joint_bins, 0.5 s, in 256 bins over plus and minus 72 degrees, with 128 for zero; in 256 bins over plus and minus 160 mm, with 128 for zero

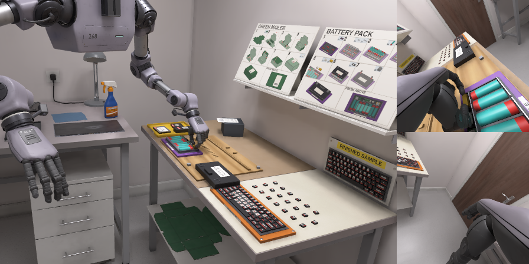R joints -31 73 116 36 -39 43, 419 -479 216, 0 0 -100, 100 0 0, 96, tips 15 -12 123, 26 105 124, 5 106 125, -16 106 122, -40 102 103. L joints -38 29 114 33 -36 -16, 270 348 35, 3 -1 -100, -93 37 -3, 11, tips 15 -27 108, 22 -62 110, 5 -45 64, -12 -42 57, -28 -40 52. Torso joints 636. Base. Camera 1080 -854 593, -53 79 -32, 82 57 6

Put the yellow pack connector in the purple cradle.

128 128 128 128 128 128 255 128 128 128 128 128 128 128 128 128 128 128 128 128 128 128 128 128 128 128 128 128 28 127 132 129 128 125 129 128 128 128 128 128 128 128 128 128 128 128 128 128
